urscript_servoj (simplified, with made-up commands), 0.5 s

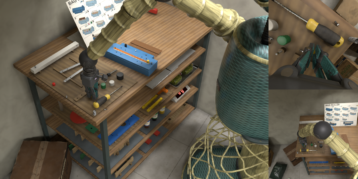R joints 132 -13 0 95 15 -38 24, 791 -104 30, 0 0 -100, 45 89 0, 7. Torso joints 578. Base. Camera 601 1130 1276, -1 -71 -70, -100 1 0
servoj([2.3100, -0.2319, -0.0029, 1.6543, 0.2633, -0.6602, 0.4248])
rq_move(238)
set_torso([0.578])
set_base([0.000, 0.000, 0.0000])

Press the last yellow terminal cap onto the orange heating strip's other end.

servoj([2.3839, -0.2091, -0.0079, 1.6789, 0.2445, -0.7138, 0.4044])
rq_move(255)
set_base([0.000, 0.000, -0.0001])
